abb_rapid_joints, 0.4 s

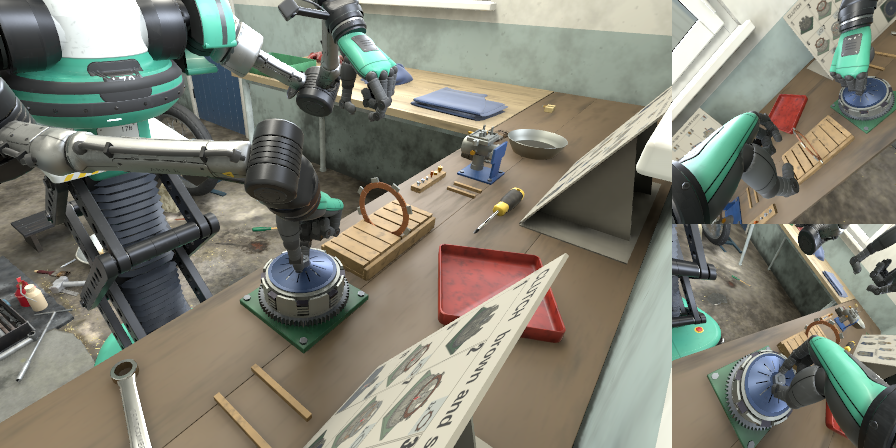R joints 81 8 -72 47 108 -85 -85, 520 74 90, 0 1 -100, -48 88 1, 8, tips 16 30 125, 16 61 126, 7 45 63, -10 42 56, -22 41 51. L joints 43 48 -12 125 52 -103 25, 446 298 223, 1 0 -100, -99 17 -1, 22, tips 17 -21 106, 17 -73 107, 6 -43 74, -10 -40 66, -22 -39 60. Torso joints 231. Base. Camera 858 -232 436, -56 63 -54, 75 67 0
T_ROB_R: MoveAbsJ [81.2,8.4,-71.7,47.2,107.6,-85.0,-84.8], vmax, fine, tool0;
T_ROB_R: g_MoveTo 8.2;
T_ROB_R: Set_thumb [15.8,29.7,124.8];
T_ROB_R: Set_index [15.8,60.9,125.8];
T_ROB_R: Set_middle [6.8,44.9,63.1];
T_ROB_R: Set_ring [-10.1,41.5,56.3];
T_ROB_R: Set_little [-21.9,41.5,51.3];
T_ROB_L: MoveAbsJ [43.0,47.6,-11.7,125.1,51.8,-103.1,25.2], vmax, fine, tool0;
T_ROB_L: g_MoveTo 22.4;
T_ROB_L: Set_thumb [17.0,-20.8,106.4];
T_ROB_L: Set_index [16.7,-72.8,107.4];
T_ROB_L: Set_middle [6.1,-43.5,74.3];
T_ROB_L: Set_ring [-10.0,-40.1,66.1];
T_ROB_L: Set_little [-21.6,-39.2,59.9];
Set_torso [230.6];
Set_base [0.0,0.0,0.0];

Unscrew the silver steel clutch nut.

T_ROB_R: MoveAbsJ [79.1,22.4,-76.1,72.1,99.8,-61.8,-44.9], vmax, fine, tool0;
T_ROB_R: g_MoveTo 18.3;
T_ROB_R: Set_thumb [15.9,22.8,123.8];
T_ROB_R: Set_index [15.8,71.2,124.7];
T_ROB_R: Set_middle [6.8,44.9,67.1];
T_ROB_R: Set_ring [-10.1,40.4,60.2];
T_ROB_R: Set_little [-21.9,40.5,55.3];
T_ROB_L: MoveAbsJ [42.9,47.6,-11.7,125.1,51.9,-103.3,25.3], vmax, fine, tool0;
T_ROB_L: Set_thumb [17.0,-20.7,106.3];
T_ROB_L: Set_index [16.6,-73.0,107.4];
T_ROB_L: Set_middle [6.1,-43.7,74.9];
T_ROB_L: Set_ring [-10.1,-39.5,66.0];
T_ROB_L: Set_little [-21.2,-39.3,60.3];
Set_base [0.1,0.1,0.0];
